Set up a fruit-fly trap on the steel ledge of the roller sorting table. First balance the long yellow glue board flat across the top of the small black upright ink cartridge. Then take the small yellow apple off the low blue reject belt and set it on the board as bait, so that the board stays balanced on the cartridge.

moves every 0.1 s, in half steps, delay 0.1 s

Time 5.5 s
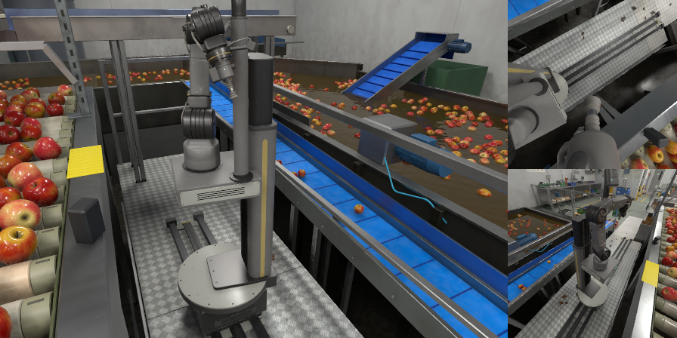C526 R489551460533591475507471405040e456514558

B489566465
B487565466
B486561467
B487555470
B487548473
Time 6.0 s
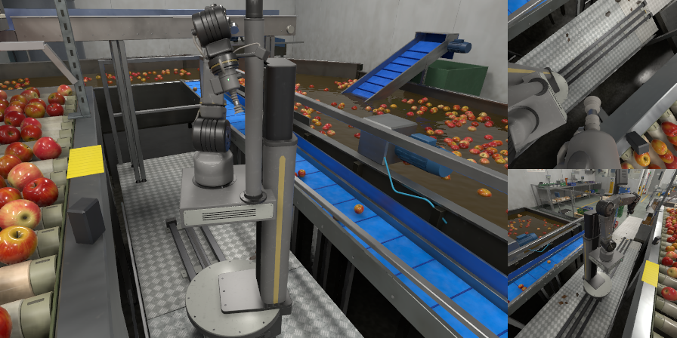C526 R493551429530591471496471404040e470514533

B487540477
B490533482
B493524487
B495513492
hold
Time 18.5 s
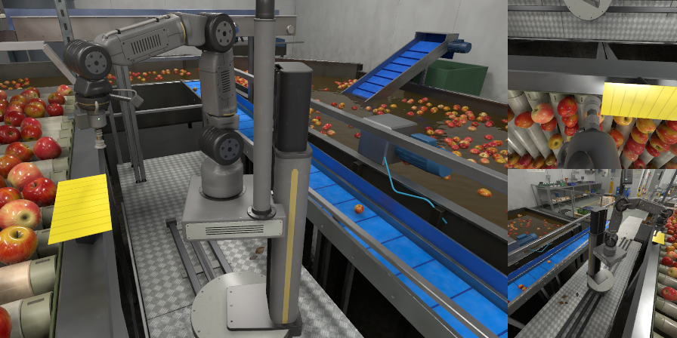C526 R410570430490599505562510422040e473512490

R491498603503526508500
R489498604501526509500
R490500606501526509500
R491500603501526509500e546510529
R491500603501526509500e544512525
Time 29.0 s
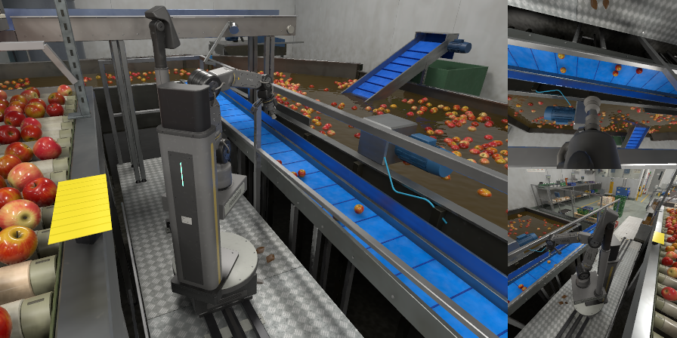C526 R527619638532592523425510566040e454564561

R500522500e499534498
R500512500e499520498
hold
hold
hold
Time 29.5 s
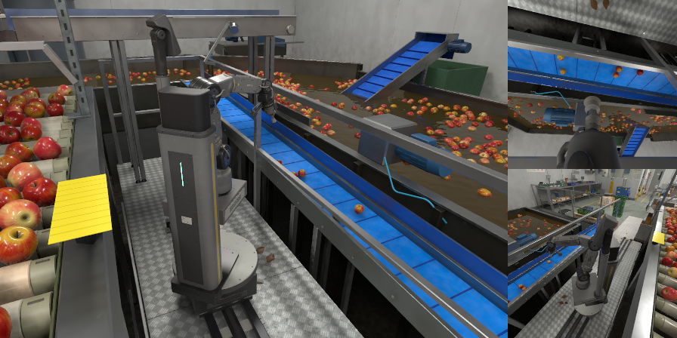C526 R527622638532592523425510566040e454569561

hold
R520524498501510502500
R542550498501522502500
R558570496501530502500
R565578496503534501500
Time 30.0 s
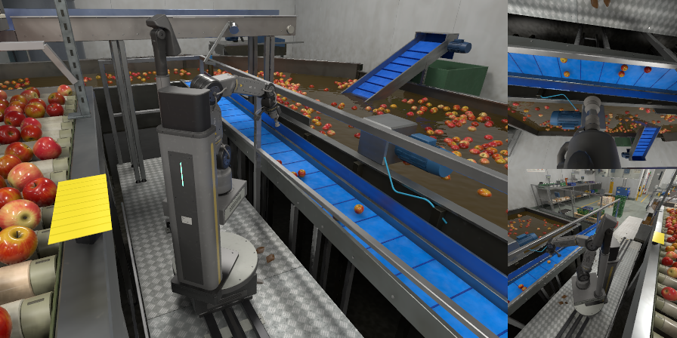C526 R533629638534592520433509573040e455567565

R570580496503534501500
R571580497503534501500
R572580499506536501500
R572580499504536499500
R571580497503534501500
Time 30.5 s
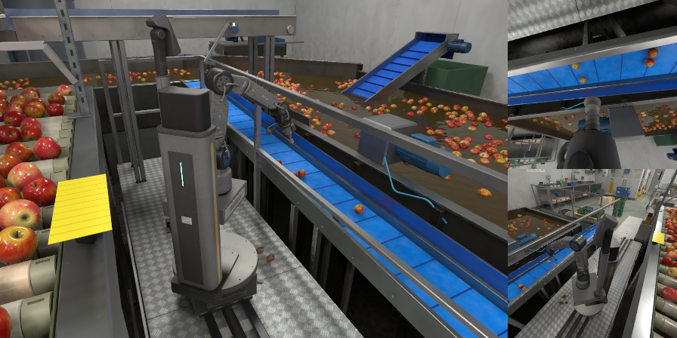C526 R552651637537592511461505592040e465564591

R572580499503534501500
R572580499504536499500
R570580500504536499500
R570580500504536499500
R570580500504536499500
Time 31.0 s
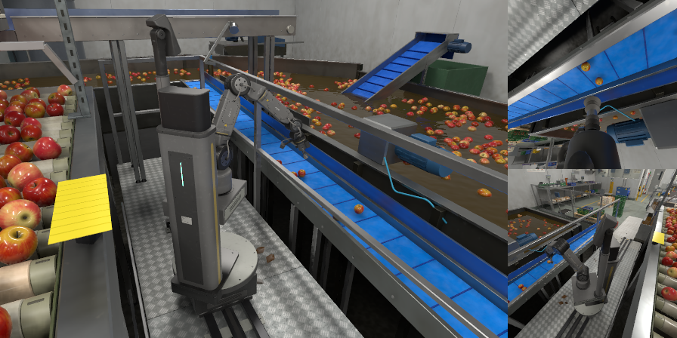C526 R572673637539592501493502600040e483574618

R570580500504536499500
R570582500504536499500
R569582499504536499500
R567584498503536498500
R563584496503534498500
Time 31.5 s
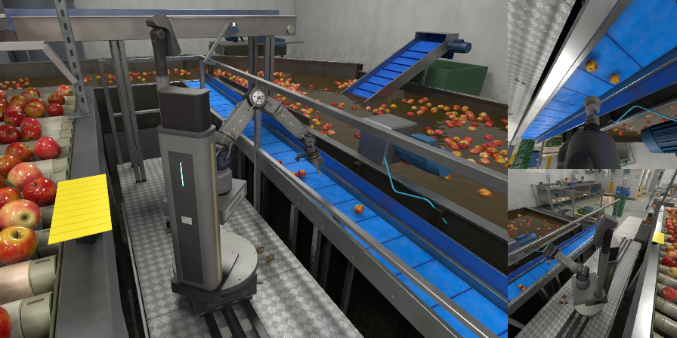C526 R593698636537592489531499595040e506599637

R563586496503534498500
R559588494503534498500
R552590494503532498500
R546590490503530498500
R539588490503526498500
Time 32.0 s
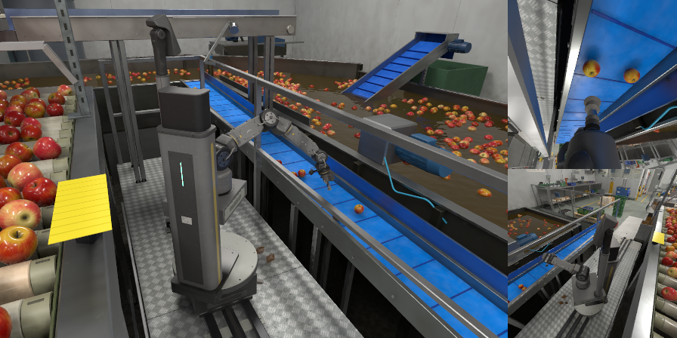C526 R608723634533592481559496581040e520628641

R526574489503520498500
R515554490502514499500
R507528495
R502510499
hold
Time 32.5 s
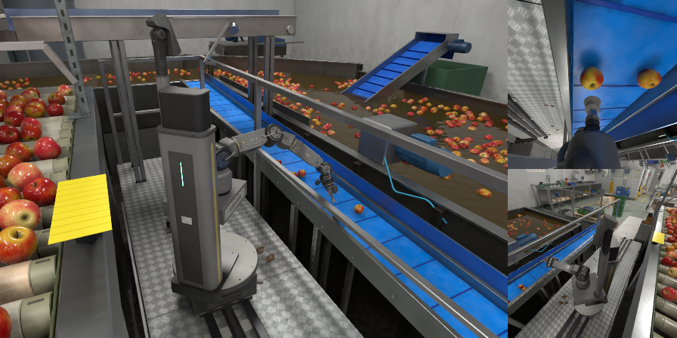C526 R612735632531592478567494574040e524642639

hold
R502516496502500499460
R507534493
R509544489
R511546488
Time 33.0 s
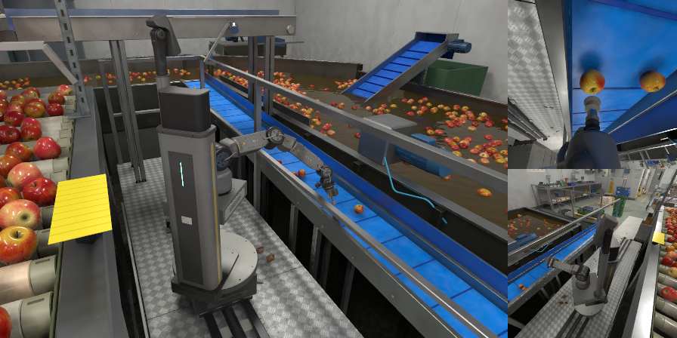C526 R614741631532592479567494574040e526647637

R512544489
R512538492
R509528492
R505518494
R503508498
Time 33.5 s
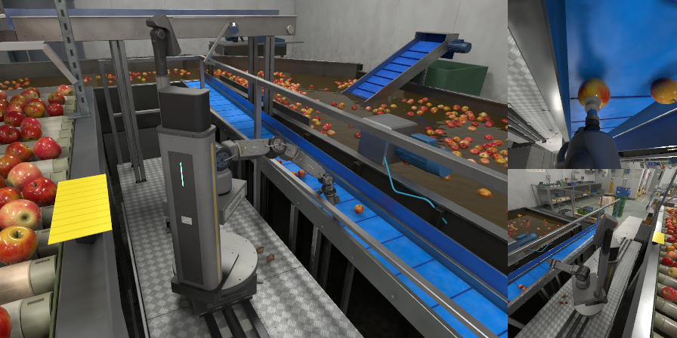C526 R616750629532592479567494574000e528655633

hold
hold
hold
hold
R495486506
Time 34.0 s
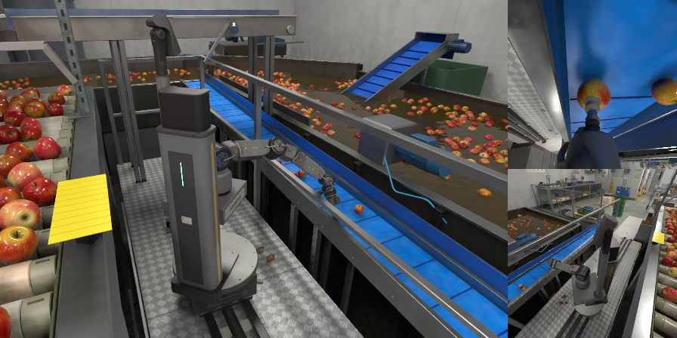C526 R616751629532592479567494574000e528656632

R491468511498498501500
R485446517498494501500
R480432524500492500500
R473416528499488498500
R465410531499484498500
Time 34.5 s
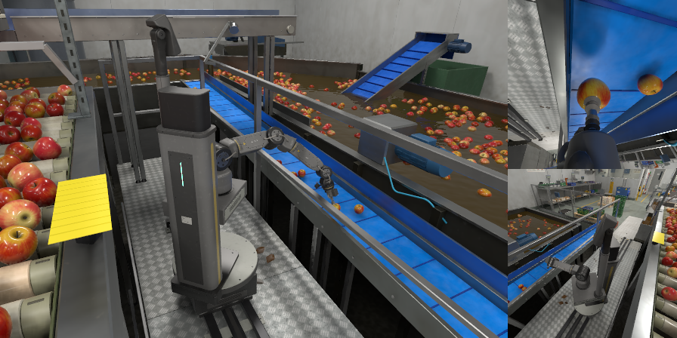C526 R612738633533592480564494577000e525645637

R460404530500480500500
R457404529498478501500
R454406529498474501500
R452408528499470498500
R449408528499468498500
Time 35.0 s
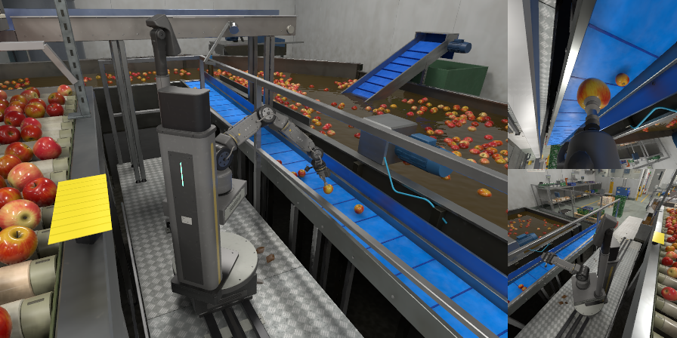C526 R599709642538592489543493590000e511611641

R446408527500468500500
R443410527500466500500
R442414525499466498500
R440414526499464498500
R437414524499464498500
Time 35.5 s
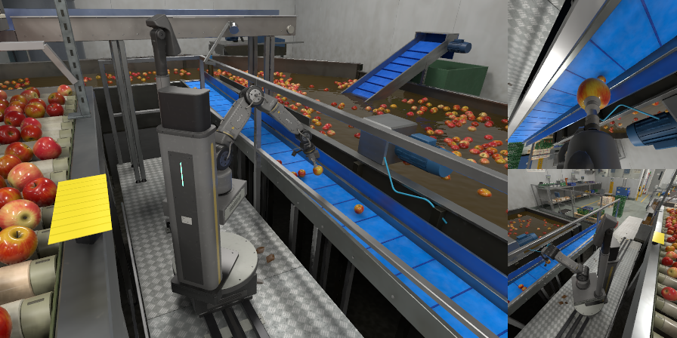C526 R583685649542591501511493599000e495587632

R435416522500464500500
R434418524500464500500
R433418522500464500500
R430418521499464498500
R430420521499464498500
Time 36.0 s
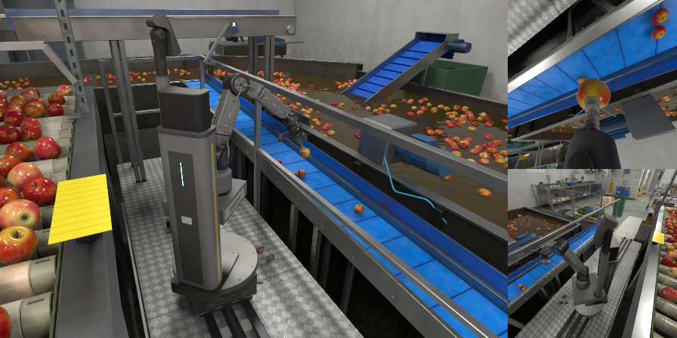C526 R565662655540590515476494597000e478571615

R428422523500466500500
R429424520502468499500
R426422519502468499500
R424422520500468500500
R424426520500470500500
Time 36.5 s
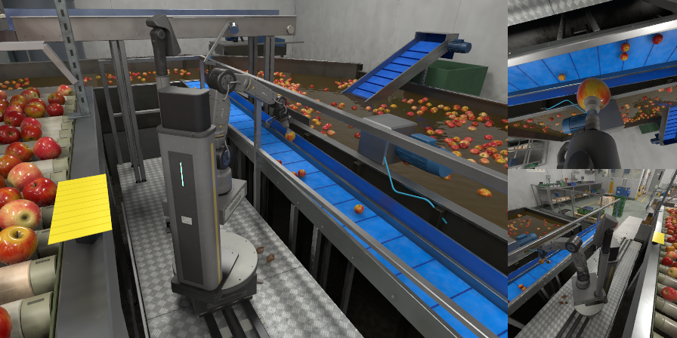C526 R546643660535590527450494586000e467565598

R424426520500472500500
R423426519502472499500
R423426519502472499500
R423426519500474500500
R423428519501476502500
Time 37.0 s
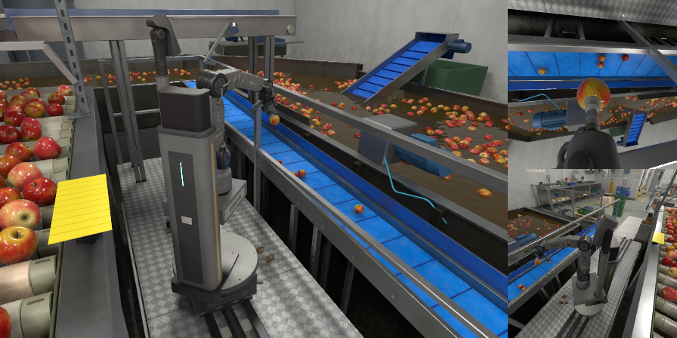C526 R525622665528589536429494570000e459564580

R420428518501476502500e496506459
R420428518500478500500e501506466
R420428518502478499500
R420428518502478499500
R420428518500480500500
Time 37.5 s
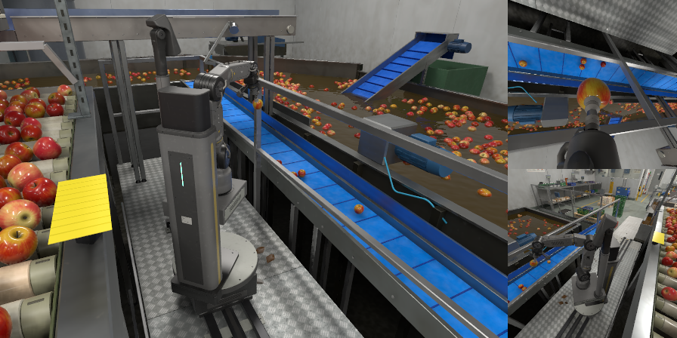C526 R501600670519589542414494551000e458566569

R421430520501480502500
R421428520501480502500
R420428518500480500500
R419430519502478499500
R421428520503478501500
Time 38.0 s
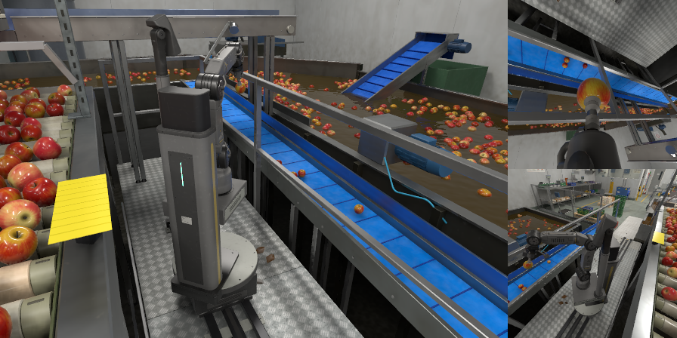C526 R479580675510588546406494533000e458566572

R423428519501478502500
R429434520500478500500
R432438518502478499500
R443448515502482499500
R457460512503486501500
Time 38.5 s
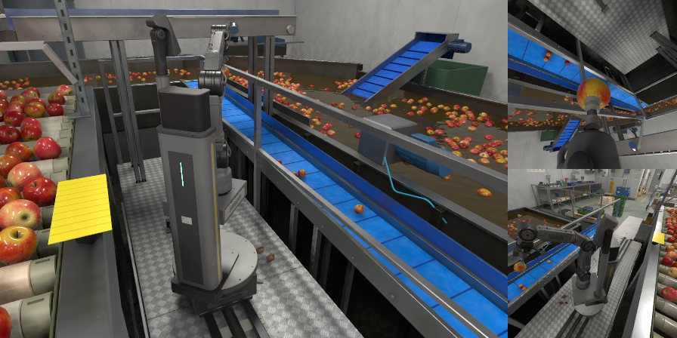C526 R461564680502588547401494516000e458564580

R478478507501492502500
hold
R500500500
hold
hold
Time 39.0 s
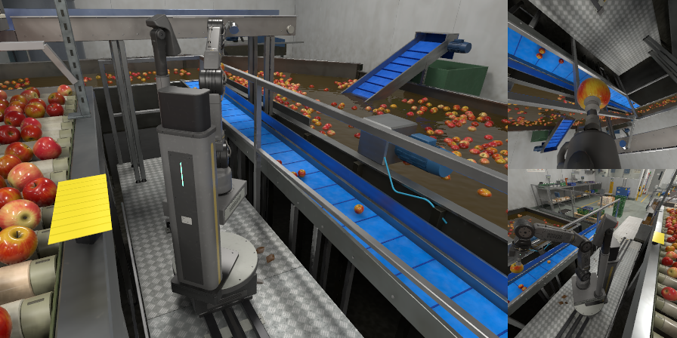C526 R457560681499588548401493511000e458564584

B499499503
B497497509
B494494515
B491491521
B489489527
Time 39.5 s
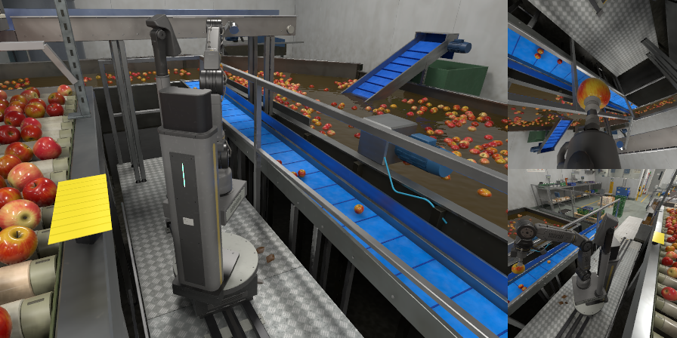C526 R454560679498588548401493508000e459564582

R499498498500498500500 B486487533
B482485538
B479483543
B476481549
B472480554
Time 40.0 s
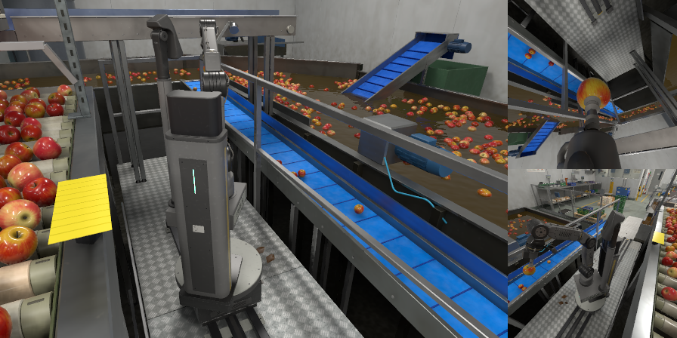C526 R443560664490588547401493491000e463564570

R502500499 B467478558
B462477563
B457477567
B453477570
B448478573
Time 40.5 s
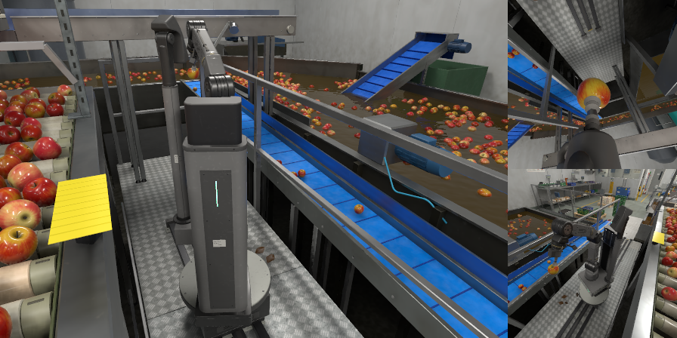C526 R429560635479588543406493467000e471564547

B444481577
B440483579
B436485581
B433489582
B431493583
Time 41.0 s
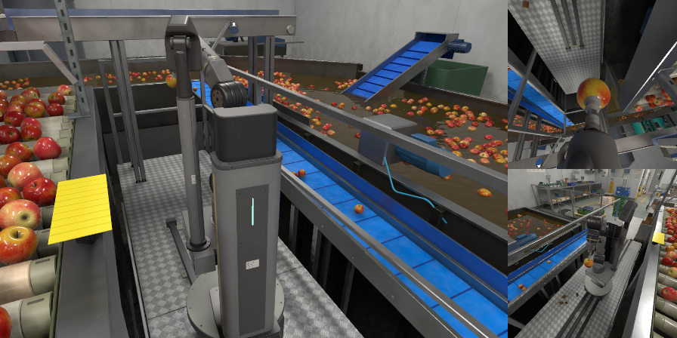C526 R416560585467588534420493440000e482564515

B430497584
B430502585
B431507584
B433511583
B435515582
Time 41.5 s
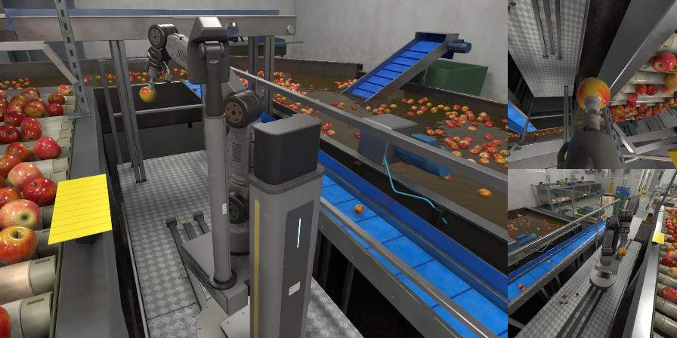C526 R410560531458588523441493420000e493564486

B438519581
B442521579
B446523577
B451525573
B456526570
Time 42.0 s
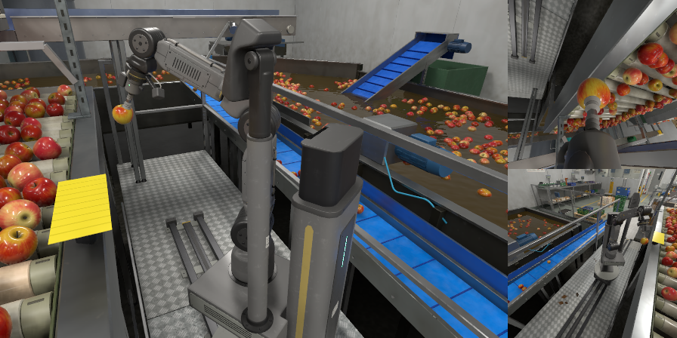C526 R411560470453588510468493406000e505564452

B461526567
B466526563
B471525558
B475523554
B479521549
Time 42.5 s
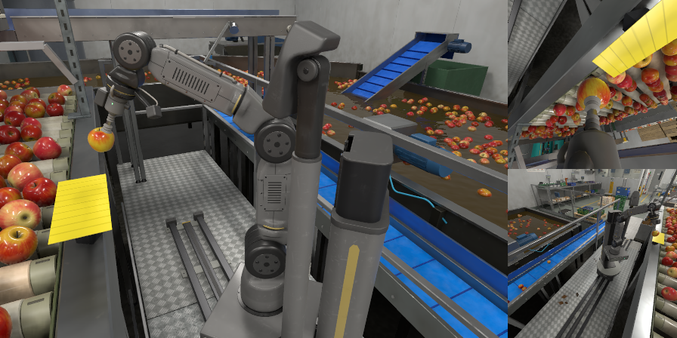C526 R418560418452588497493493400000e515564423

B482519544
B485517538
B489514533
B491511527
B493509521
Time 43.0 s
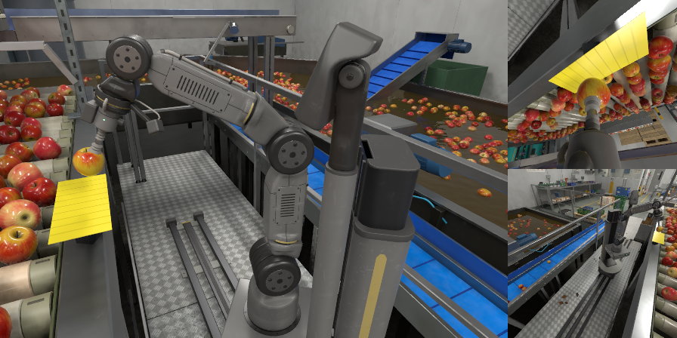C526 R424560393453588491508493401000e519564412

B496507515
B498504509
hold
hold
R498502501
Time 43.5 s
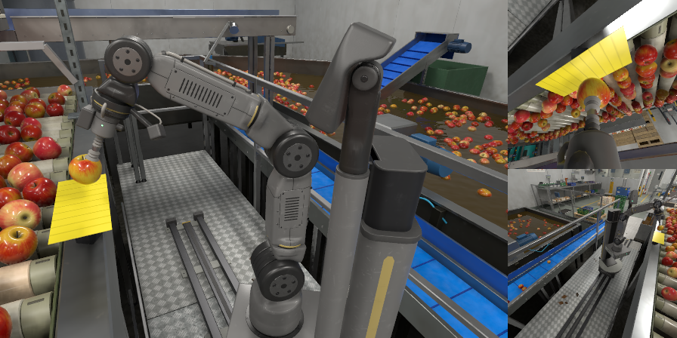C526 R425560388454588489511493401000e520564409

R486514505
R474528511499500503500
R467538515
R470540513498500504500
R477540509
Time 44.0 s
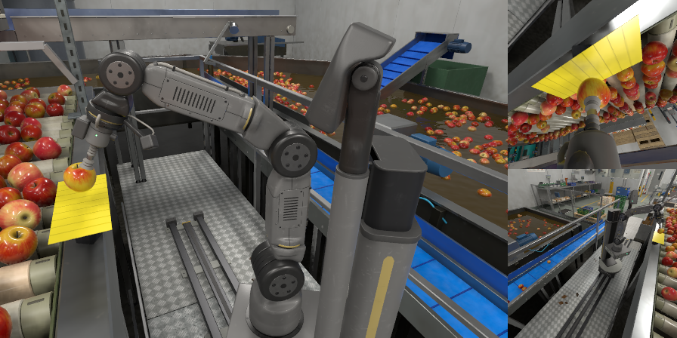C526 R420567390452587489511493401000e520564409

R489534505
R495524503
R498516501
R500508500
hold
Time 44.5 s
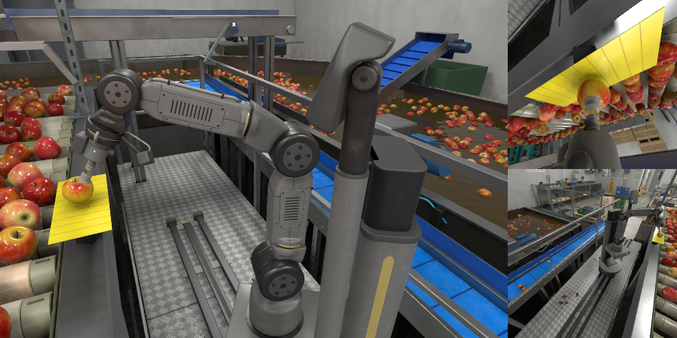C526 R417574391452587488511492401000e521564410

hold
hold
hold
hold
R502500499
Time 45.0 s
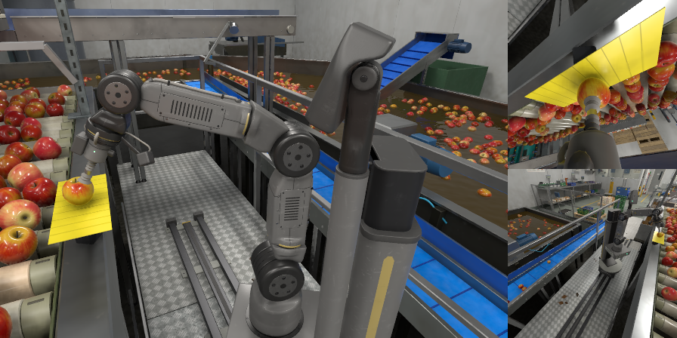C526 R417574391452587488511492401000e521564410

hold
hold
hold
R500500500500500500530
hold
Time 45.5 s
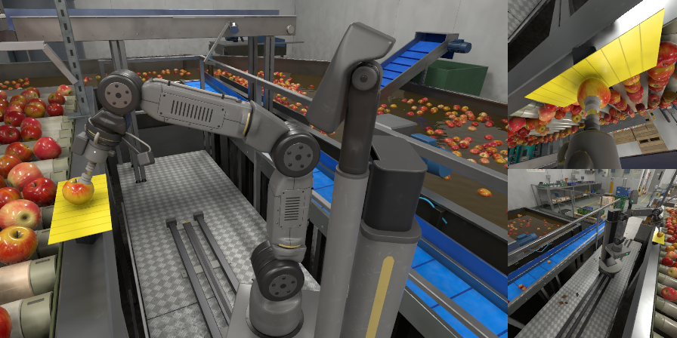C526 R417574391452587488511492401000e521564410

hold
hold
hold
hold
hold
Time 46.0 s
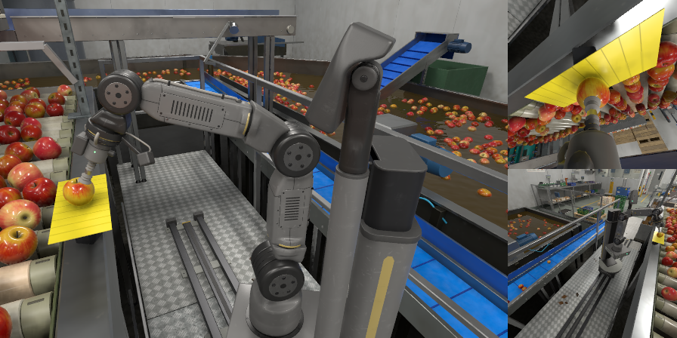C526 R417574391452587488511492401040e521564410

hold
hold
hold
R500496500
R503490501
